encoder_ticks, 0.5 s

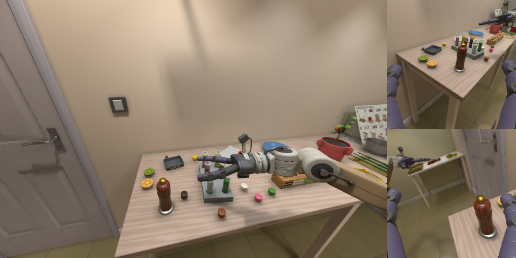R joints 35 69 -29 127 -24 21 -172, 383 -148 265, 31 95 -7, 88 -31 -35, 126, tips 0 -74 146, 0 74 147. L joints -3 51 49 119 -75 37 161, 345 322 259, 50 -86 -10, -85 -51 13, 126, tips 0 75 146, 0 -74 147. Torso joints 468. Base. Head -19 25. Camera 108 -29 521, 86 -29 -42, -32 -95 0
2446,2828,1719,3493,1772,2287,86,126,0,-74,146,0,74,147,2017,2625,2605,3406,1197,2471,3884,126,0,75,146,0,-74,147,468,0,0,2048,1836,2327

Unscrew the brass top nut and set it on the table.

2445,2829,1720,3494,1773,2286,87,126,0,-74,146,0,74,147,2017,2625,2605,3406,1197,2471,3885,126,0,75,146,0,-74,147,468,70,-78,2235,1836,2327
